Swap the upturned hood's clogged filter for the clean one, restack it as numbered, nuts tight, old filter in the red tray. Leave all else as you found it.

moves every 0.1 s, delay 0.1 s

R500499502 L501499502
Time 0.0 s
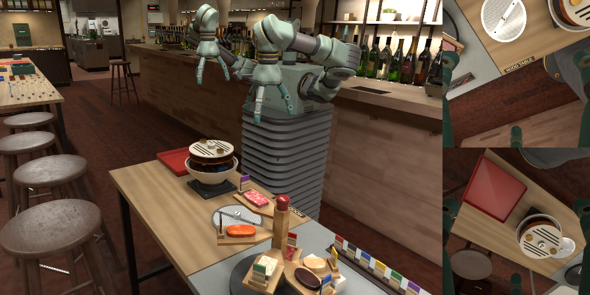C522 R487561589500600500559500419142t500418647i571541647m429541647e475522655 L535570492500600500440500580142t500582647i571459647m429459647e599533513

hold
hold
L500498502
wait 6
B502503504
B508511514
B515522528
R502500495 B522533542
B528543553
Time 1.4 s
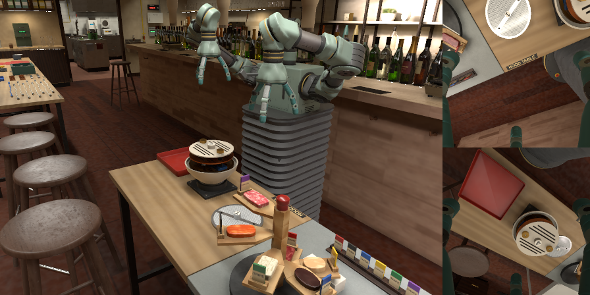C522 R489560583500600499562499422142t500418647i571541647m429541647e474522646 L540569487500600499438501578142t500582647i571459647m429459647e604533508

B532551562
B534555567
B534556569
B534555568
B532551564
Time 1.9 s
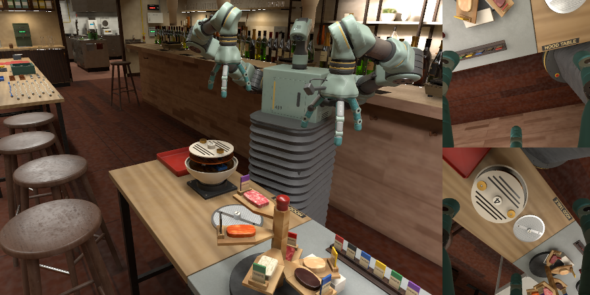C522 R509561530500600501578501437142t500418647i571541647m429541647e480522591 L580571448500600501422500562142t500582647i571459647m429459647e637533485

B528544556
B523535545
B517525532
B509514518
hold
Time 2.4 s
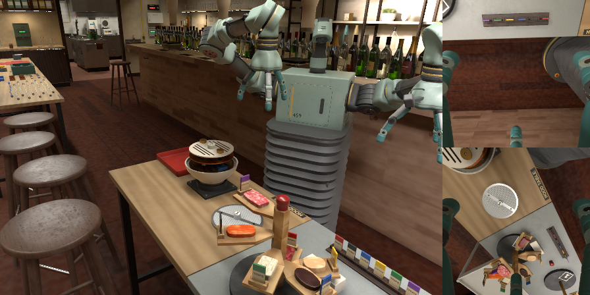C522 R535561493499600501588501453142t500418647i571541647m429541647e494522549 L620571425499600501412499547142t500582647i571459647m429459647e668533473

hold
hold
hold
hold
hold
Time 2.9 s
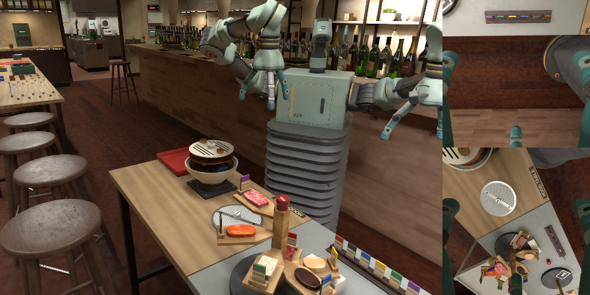C522 R535560493500600500588500453142t500418647i571541647m429541647e495522546 L620570427500600500411500546142t500582647i571459647m429459647e670533472

hold
hold
hold
hold
hold
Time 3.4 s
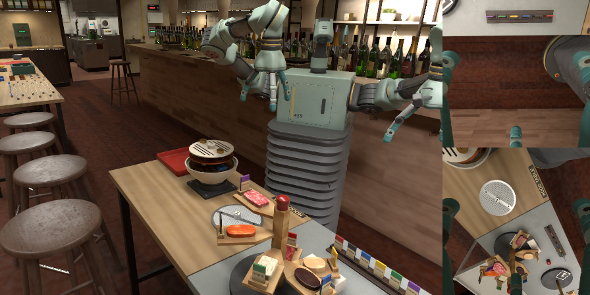C522 R536561492500600500588500453142t500418647i571541647m429541647e496522546 L621570425500600500411500546142t500582647i571459647m429459647e670533472

hold
R493506507500504500500t500504500i497498500m503498500
R485514515500509500500t500512500i490494500m510494500
R474524524500513500500i490494500m510494500
R467532529500515500500t500510500i491495500m509495500
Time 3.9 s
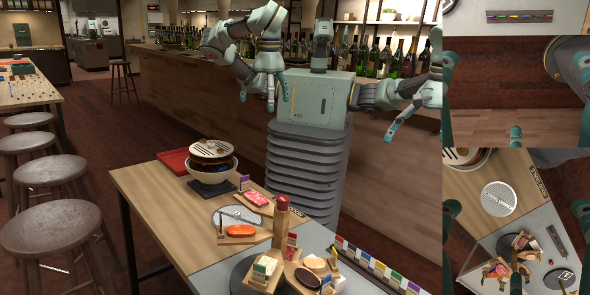C522 R534562493499600500587501450138t500423647i567539647m433539647e493523547 L621571425500600500411500546142t500582647i571459647m429459647e670533472

R463538533500517500500t500507499i491495499m509495499
R461541535500519500500t500506500i491495500m509495500
R461543536500520500500t500505500i491495500m510495500
R461544535500520500500t500506500i490494500m510494500
R461546535500520500500t500507500i490494500m510494500
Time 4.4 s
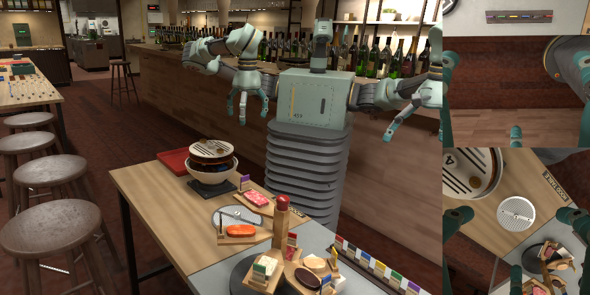C522 R519579506500600500571500430107t500436647i552530647m448530647e476537559 L621570425500600500411500546142t500582647i571459647m429459647e670533472

R463546533500520500500t500508500i490494500m510494500
R467544530500519500500t500508500i490494497m510494497
R473540525500517500500t500508500i490494493m510494493
R481533518500515500500t500508500i490494490m510494490
R488525511500513500500t500508500i489494489m511494489
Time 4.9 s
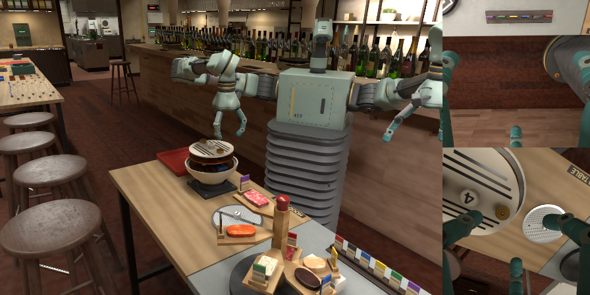C522 R504598519500600500548500412076t500447647i537521644m463521644e463552575 L621570426500600500411500546142t500582647i571459647m429459647e670533472

R495515506501509500500t500512494i490494492m510494492
Rt500512490i492496495m508496495
Rt500511488i498499498m502499498
Rt500512491i498499500m502499500
Rt500509495i499499500m501499500
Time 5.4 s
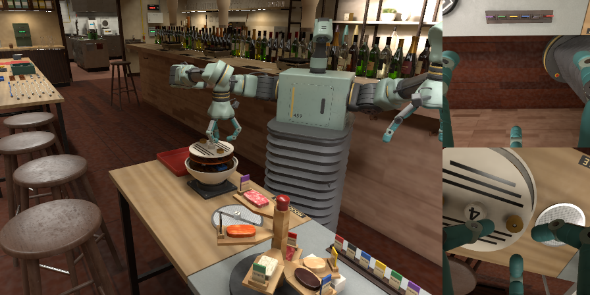C522 R501605522500600501537501407045t500464638i524514633m476514633e461557579 L621570425500600500411500546142t500582647i571459647m429459647e670533472

Rt500506500i496498498m504497498
Rt500506500i485491491m515491491
R500498501t500496500i499500500m501500500
R501498502t500500498i503502502m497502502
Rt500500499
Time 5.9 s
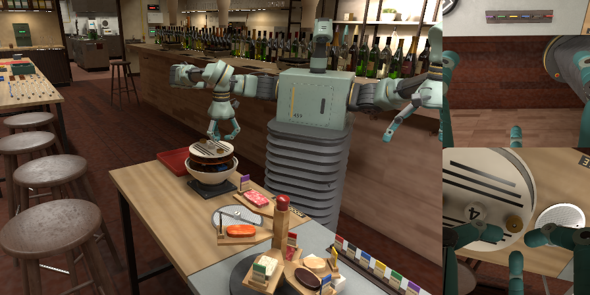C522 R501605522500600501537501407024t500474634i515509628m485508628e461557579 L621570425500600500411500546142t500582647i571459647m429459647e670533472

R501498502i504502502
hold
hold
R499509501499504500500t500501500
R499520501499507500500
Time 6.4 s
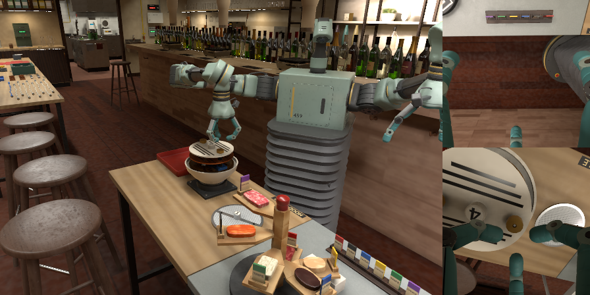C522 R501605522500600501537501407035t500474633i522513633m478513632e461557579 L621570425500600500411500546142t500582647i571459647m429459647e670533472

R498526501500509500500
R498523501500508500500i499500500
R499517500500506500500
R500512501t500504500i496498500m503498500
R500509501t500505500i496497500m504498500
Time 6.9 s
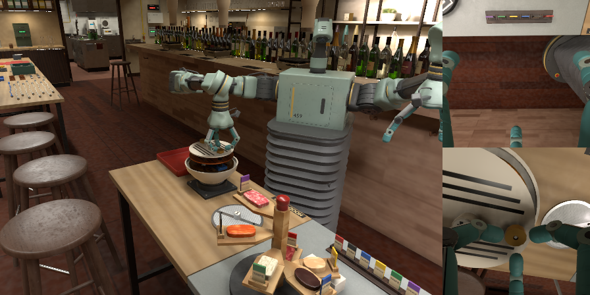C522 R500614522500600500527500404034t500475633i521513633m478513632e460563579 L621570425500600500411500546142t500582647i571459647m429459647e670533472

R500508501i496497500m504498500
Rt500504500i496497500m504498500
R501503501t500499499i498499499m501499499
Rt500502498i495497497m504497497
Rt500505496i492495494m508495495
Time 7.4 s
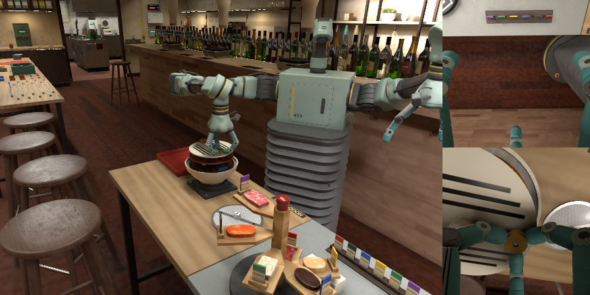C522 R500617522500600500526500403025t500479632i517510632m483510632e460565579 L621570426500600500411500546142t500582647i571459647m429459647e670533472

Rt500507496i490494494m509495494
Rt500505497i493496495m506497496
Rt500504498i495496497m504498497
R500499501500496500500
R500499501500475500500
R500498502500451500500
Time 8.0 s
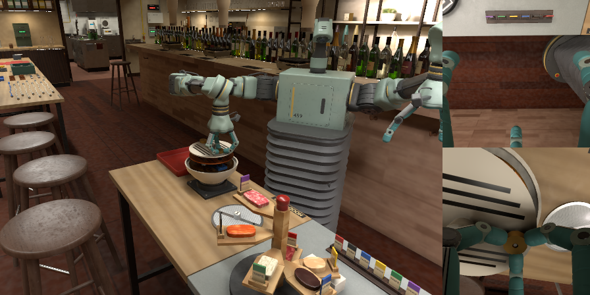C522 R500617522500600500529500404022t500480631i516510631m484509631e460565579 L621570425500600500411500546142t500582647i571459647m429459647e670533472

R501498502500432500500
R500499502499425500500i494495496m506497496
R500499502499423499500i496495497m505497497
R500499502499424500500t500505498i494495496m506497497e501486503
R500499502500424500500t500505497i493494495m507496496
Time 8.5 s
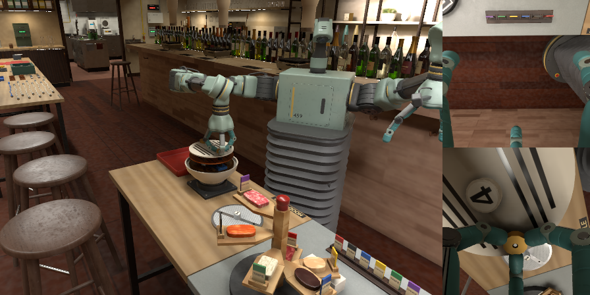C522 R500617522500600500596500471022t500480631i516510631m484509630e460561580 L621570425500600500411500546142t500582647i571459647m429459647e670533472

R500499502500424500500t500506496i492493494m508495495
R500499502500423500500
R500498502500423500500
R499498502500423500500
R499498502500424500500t500507497i493493495
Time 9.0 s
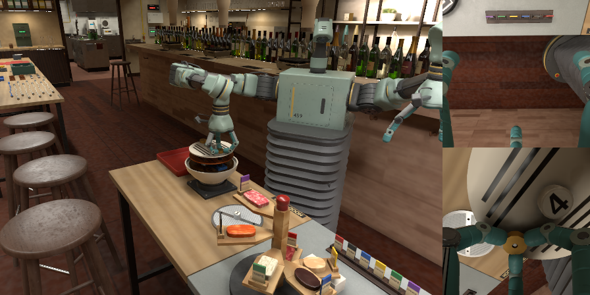C522 R500617523500600500568500574022t500480631i516509631m484509630e461556581 L621570425500600500411500546142t500582647i571459647m429459647e670533472

R499498501500424500500
R499499501500424500500e502490500
R499499501500423499500t500506497i494494496m507496496
R499499501500423499500t500507496i493493494m508496495
R499499501500423499500
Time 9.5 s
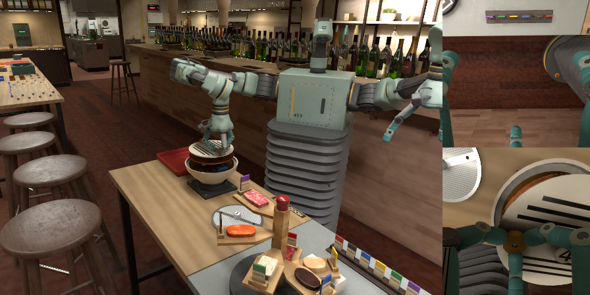C522 R500617523500600500463499593022t500480632i516509631m484509631e462552581 L621570426500600500411500546142t500582647i571459647m429459647e670533472

R500499501500424500500e502490500
R500499500499424500500i493493495
R500499500500424500500
R500499500500424500500
R500499500500424500500
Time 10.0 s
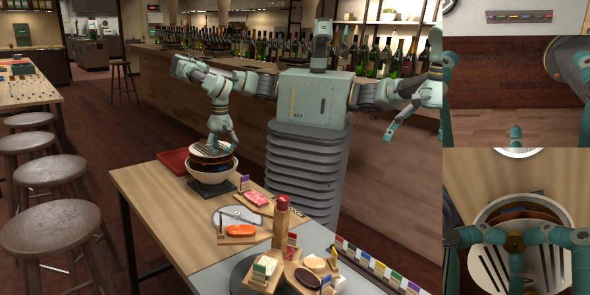C522 R499617523500600500400500507022t500479632i516509631m484509631e462548582 L621570426500600500411500546142t500582647i571459647m429459647e670533472

R501499500500423500500
R501499501500423500500t500506497i494494496m506495496e504490497
R501499501500423500500t500507496i492493494m507495495
R501499501500428500500
R501499501500449500500
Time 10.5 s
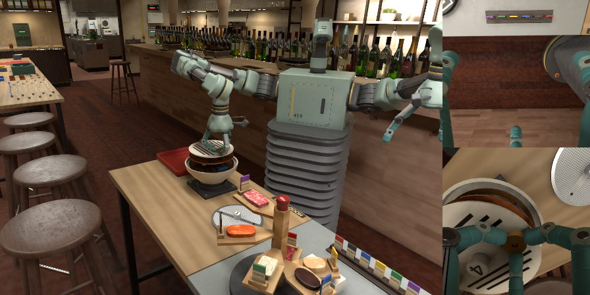C522 R500617522499600500451500413022t500480632i516509631m484509631e464544581 L621570425500600500411500546142t500582647i571459647m429459647e670533472

R500499502500473500500 L500498502
R500499502t500506497i494494496m505496496
Rt500504498i496495497m503496498
Rt500505497i495494496m505496497
Rt500504498i496496497m504496497
R500498502t500502499i498498499m502499499
R500497502500504500500t500499500i500501500m500501500
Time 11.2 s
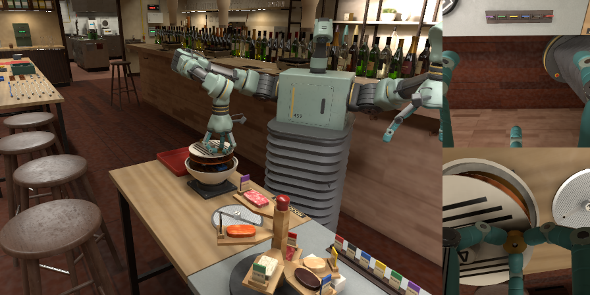C522 R500617522499600500483500401022t500479632i517509631m484509631e464543581 L621570425500600500411500546142t500582647i571459647m429459647e670533472

R500495502500525500500t500498500i502501500m498501500
R500493501500549500500t500496500i503501500m497501500
R499494501499567500500m497501500
R499496501499574500500
R499498502500576500500i502502500m498501500e498506500
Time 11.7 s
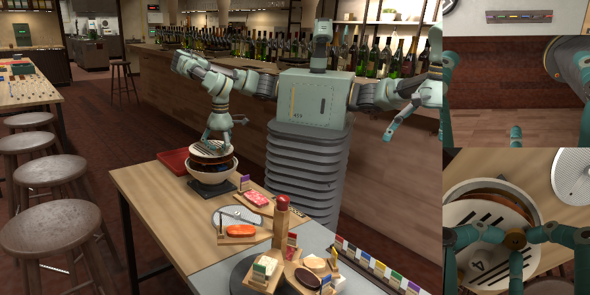C522 R500615522500600500434500425029t500476632i520510632m481511631e464544581 L621570426500600500411500546142t500582647i571459647m429459647e670533472

R500499502500576500500t500500501m498501501
R501499502500576500500i502502501m498501501
R501499502500576500500
R501499502500577500500m499501501
R501499502500577500500
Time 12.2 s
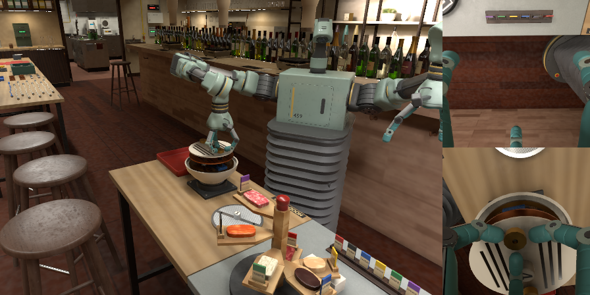C522 R500615523500600500404500527033t500475633i522512633m479512632e463547582 L621570425500600500411500546142t500582647i571459647m429459647e670533472

R501499502500576500500e499507497
R501499502500576501500
R501499501500576501500
R501499501500576500500
R502499501500576500500
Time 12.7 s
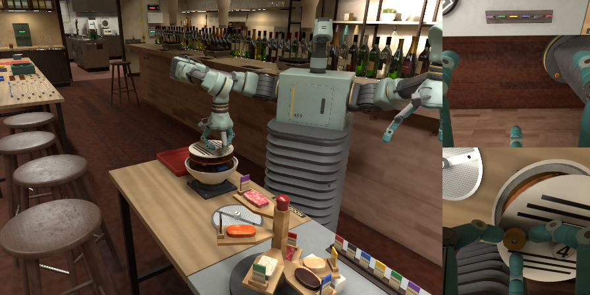C522 R500615523500600500483499599033t500475633i522512633m479512633e462550582 L621570426500600500411500546142t500582647i571459647m429459647e670533472

R501499501500576500500
R501499501500577500500
R501499500500577500500e499507497
R501499500500576500500
R501498500500576501500
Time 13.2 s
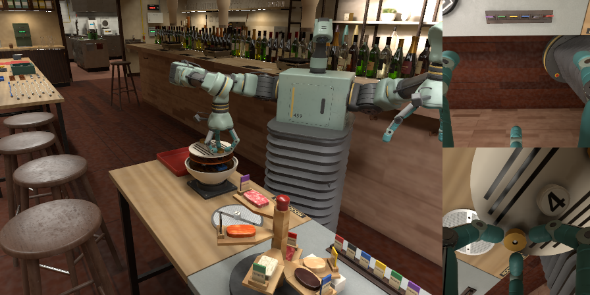C522 R500615523500600500582500557033t500475633i522512633m479512633e461555581 L621570426500600500411500546142t500582647i571459647m429459647e670533472

R501499500500576501500
R501499500500576500500
R500500500500576500500
R500500501500576500500t500505500i496498500m504498500
R499503501500577500500
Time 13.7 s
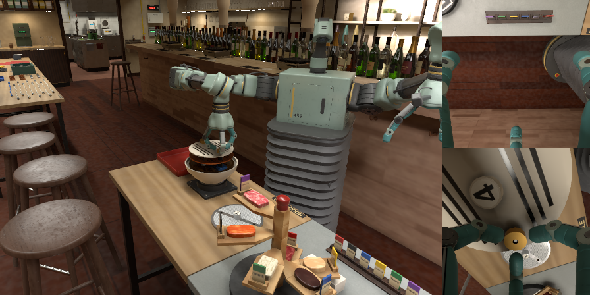C522 R500615522500600500587500451033t500475633i522512633m479512633e460559580 L621570425500600500411500546142t500582647i571459647m429459647e670533472

R500505501500572500500t500505500i495498500m505497500
R500505500500551500500t500499499i499499499m501499499
R500503501500527500500t500501498i496498497m503498497
Rt500504497i493496495m507496495
R501499501t500504498i495497497m505497497
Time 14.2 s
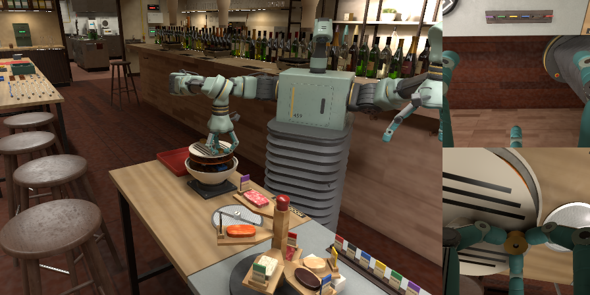C522 R500617522500600500527501404024t500479632i517510632m483510631e460565579 L621570426500600500411500546142t500582647i571459647m429459647e670533472

Rt500504498i495497497
R501498501500496500500t500504498i494497497m505497497
R501498501500475500500e501492499
R501498501500451500500
R502498501500433500500i495496497
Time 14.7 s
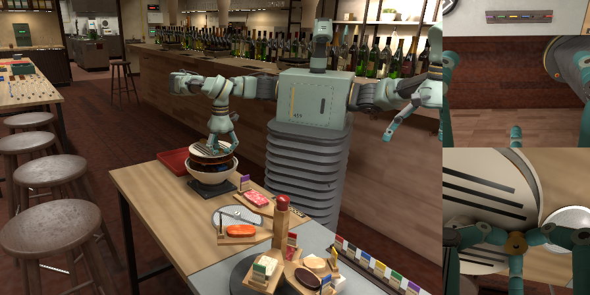C522 R500617522500600501540501408022t500480631i516510631m483509631e460564579 L621570426500600500411500546142t500582647i571459647m429459647e670533472

R501499502499426500500m507497497
R501498502499423499500t500506497i494495496m508497496
R501498502500423499500t500507496i493494495m509497495
R501498503500423500500m510496495
R501498503500424500500e502487501
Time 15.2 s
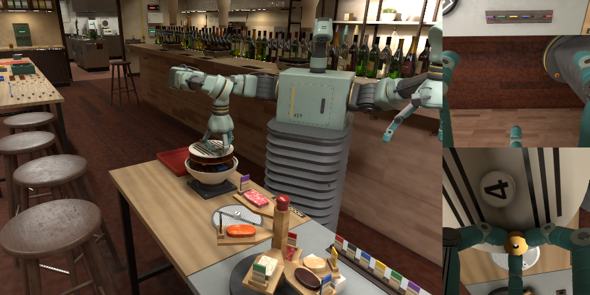C522 R500617522500600500600500493022t500481631i516510631m483508631e460559580 L621570425500600500411500546142t500582647i571459647m429459647e670533472

R500498503500424500500
R500498503500424500500
R499498503500424500500
R499498503500424500500
R499498502500424500500
